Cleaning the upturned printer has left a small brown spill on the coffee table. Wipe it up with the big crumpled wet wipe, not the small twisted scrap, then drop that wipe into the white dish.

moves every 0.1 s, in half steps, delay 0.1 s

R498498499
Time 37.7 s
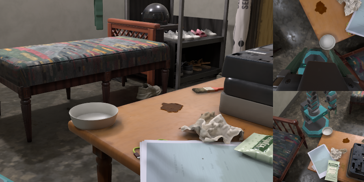C518 R473523475500600500517500401080e415442463

R505502496
R515508490500502500500
R533520481501506498500
R552530471501508498500
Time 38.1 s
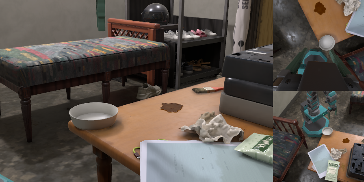C518 R474524474500600500516500401080e416442463

R570538463499508497500
R579542458500510496500
R580546457500512496500
R581546455500512496500
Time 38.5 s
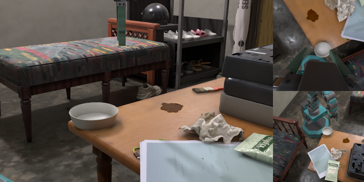C518 R491534466501600500509500400080e429449460

R583546456498512495500
R581546455499510493500
R581548455499510493500
R583544456500512496500
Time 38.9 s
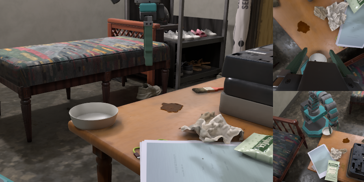C518 R509544456504600500500500400080e445460457

R583548456500512496500
R583546456498512495500
R583544456498512495500
R583546456498512495500
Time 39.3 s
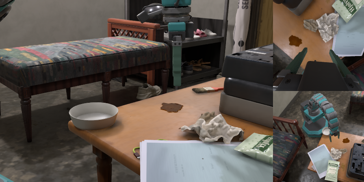C518 R527555447505600499491500400080e461474454

R570540463500510496500e563580484
R554530472500506496500e547564480
R542522477500504496500e540562485
R537518481499504497500e538572489
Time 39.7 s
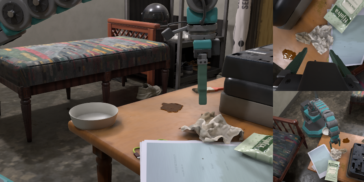C518 R541563440507600499485500401080e475491451

R531514485499504497500e533572490
R521510486499504497500e526560482
R513506493e519550474
R504502497e511532479
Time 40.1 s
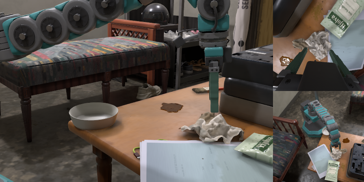C518 R547566436508600498482499402080e483505448

hold
hold
R497496501
R500500500e496492503
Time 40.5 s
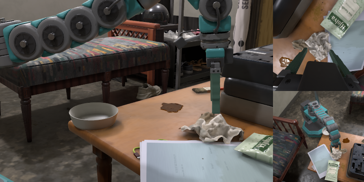C518 R548566437508600498482500402080e484509446

R501508498501504498500e492472502
R497520496499508497500e483458502
R496538495498514495500
R497548494498516495500
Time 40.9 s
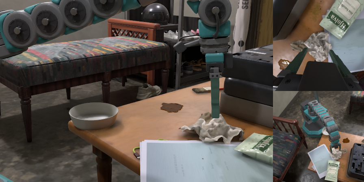C518 R548570436510600497478500402080e482503446

R497552496499510497500
R498544499
R500534500
R497526501
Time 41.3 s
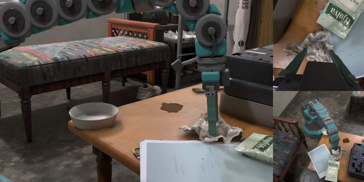C518 R548581435511599496472500404080e480502446

R497516501
hold
hold
R500496500501500498490
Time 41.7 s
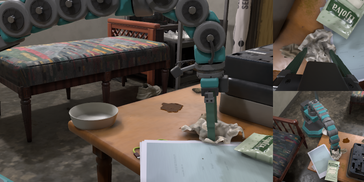C518 R548584435511599496472500404080e480502446

R500498500501500498490
R500498500500500500490
R500498500500500500490
R500498500500500500490
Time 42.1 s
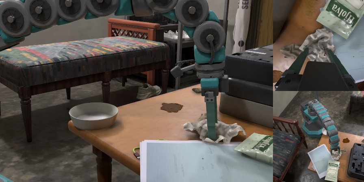C518 R548584435512599497472500404066e480502446

R498498499500500500490
R498498499500500500490
R498498499500500500490
R499498502500500500490
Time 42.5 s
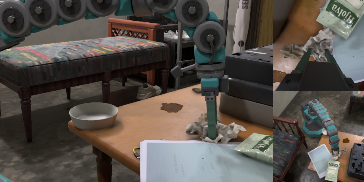C518 R548584435512599497472500404046e480502446

R499498502500500500490
R500498500500500500490
R500498500500500500490
R498498499500500500490
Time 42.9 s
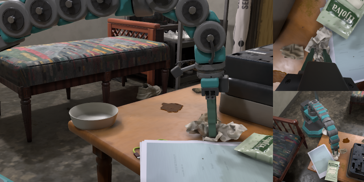C518 R548584435511599497472500404026e480503446

R498498499500500500490
R500498500500500500490
R500498500500500500493
R499498502500500500495
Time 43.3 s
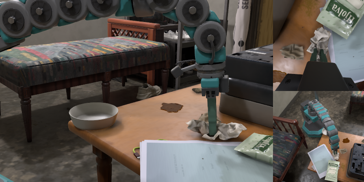C518 R548584435511599497472500404007e480503446

hold
hold
hold
hold
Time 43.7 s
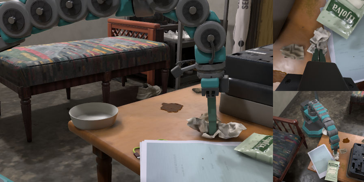C518 R548584436511599497472500404003e480503446

hold
hold
hold
hold
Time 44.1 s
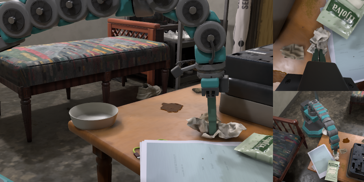C518 R548584436511599497472500404003e480503446

hold
hold
hold
hold
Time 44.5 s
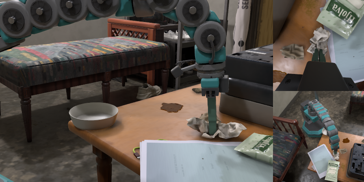C518 R548584436511599497472500404003e480503446

hold
hold
hold
hold
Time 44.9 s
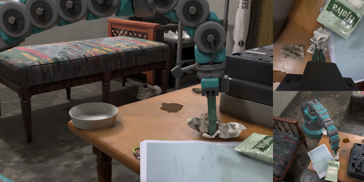C518 R548584436511599497472500404003e480503446

hold
hold
hold
hold
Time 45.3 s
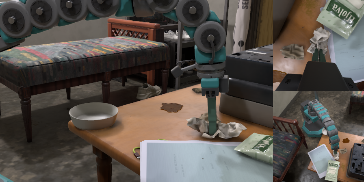C518 R548584436511599497472500404003e480503446

hold
hold
hold
hold
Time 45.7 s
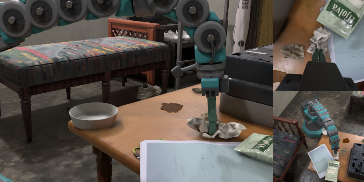C518 R548584436511599497472500404003e480503446

hold
hold
hold
hold
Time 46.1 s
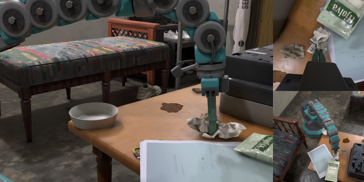C518 R548584436511599497472500404003e480503446

hold
hold
hold
hold
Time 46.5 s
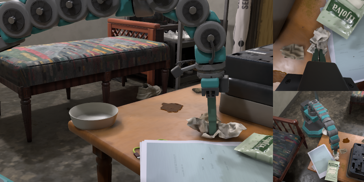C518 R548584436511599497472500404003e480503446

hold
hold
hold
hold
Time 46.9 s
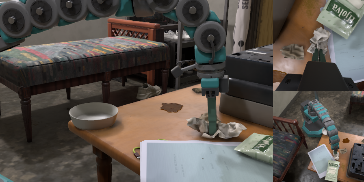C518 R548584436511599497472500404003e480503446

R498496499
hold
R498496499
hold
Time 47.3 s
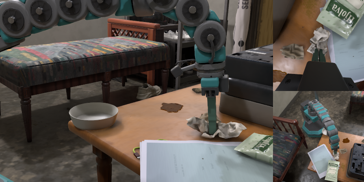C518 R548583435511599497472500404003e480503446

hold
hold
hold
R500484500
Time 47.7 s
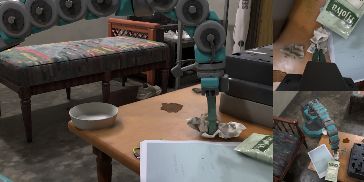C518 R548583435511599497472500404003e480502446

R499468502
R495446509
R490432519500498500500
R485442533499488502500
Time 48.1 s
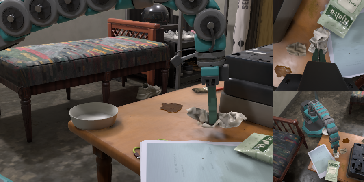C518 R547575437511599497472500404003e479500447

R482466542500478504500
R477488556499470506500
R472500565498466508500
R468506572500464509500
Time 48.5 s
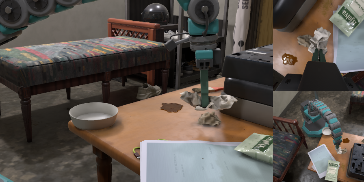C518 R543569447509600498490498401003e477493452

R469510574501464507500
R468510576501464507500
R466510577500464509500
R466506575500466509500
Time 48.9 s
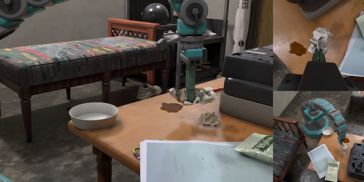C518 R536572464503600499517498401003e474489461

R466506575500466509500
R468508572501466507500
R471510562499470506500
R479506543500478504500
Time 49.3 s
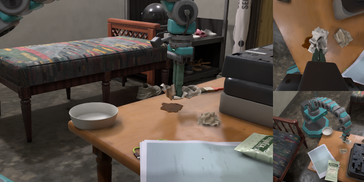C518 R529574479498600498542499409003e472488472

R488502527501486503500
R494500511
R498498504
hold
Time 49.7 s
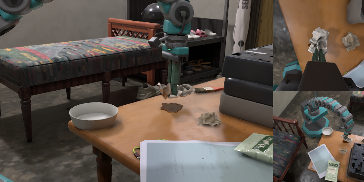C518 R526575485497600498549500413003e471488477

hold
hold
hold
hold
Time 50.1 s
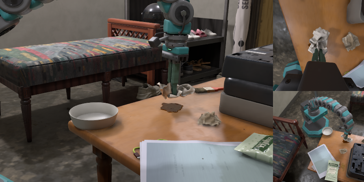C518 R526574485497600498549500413003e471488477

hold
hold
hold
hold
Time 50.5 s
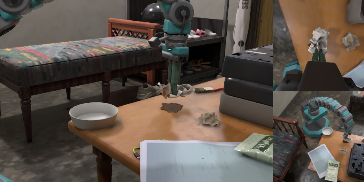C518 R526574485497600498549500413003e471488476

hold
hold
hold
R500510500e506506510
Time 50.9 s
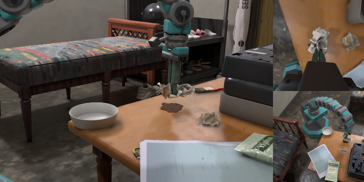C518 R526574485497600498549500413003e471488476

R498522499e509510512
R497534501
R499536497
R498534499
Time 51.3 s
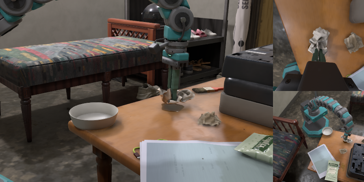C518 R527580484496600498549500413003e472490478

R498524499
R500510496
R503500490500500500500
R508498486
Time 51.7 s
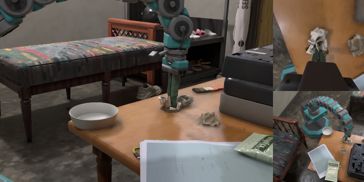C518 R527585484496600498549500413003e473492478

R509498484
R506498485
R503498490
R498498499499500502500
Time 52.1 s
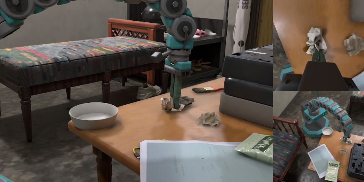C518 R528585481496600498549500413003e474493476

R493498510
R487498520499500502500
R483496527498500504500
R480498528
